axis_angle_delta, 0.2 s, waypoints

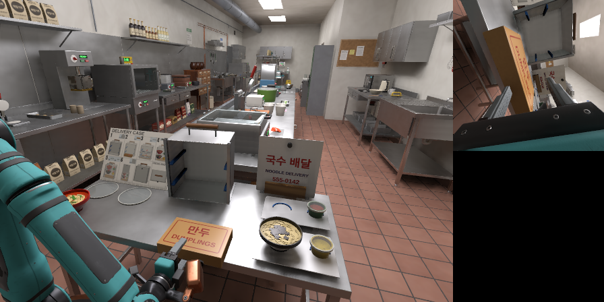R 145 -460 65, 97 -22 -10, 10 -3 99, 72. Base. Camera -412 -630 634, 93 5 -36, 6 -100 1

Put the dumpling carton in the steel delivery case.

position: 0.2 0.0 -0.9; rotation: 0.23 0.97 -0.13 0.6
base: 0.0 0.0 0.0
